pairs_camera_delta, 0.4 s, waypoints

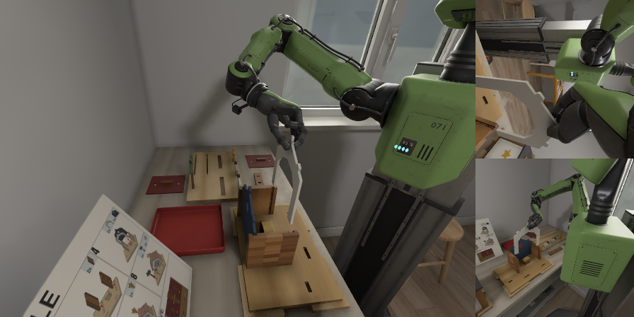R 125 -32 505, 11 89 -44, 98 -3 19, 2, tips 15 38 124, 24 56 126, 6 55 126, -10 41 59. Base. Camera 536, 4 -87 -50

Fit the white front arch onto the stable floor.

position x=-1 y=+14 z=+8 rotation rx=+1.5 ry=-1.2 rz=+0.0 grip=-2 thumb thumb_x=+0 thumb_y=+6 thumb_z=-2 index index_x=-1 index_y=-3 index_z=-1 middle middle_x=+0 middle_y=-4 middle_z=-2 ring ring_x=+0 ring_y=+0 ring_z=+1 | base forward=+0 left=+0 turn_left=+0.0
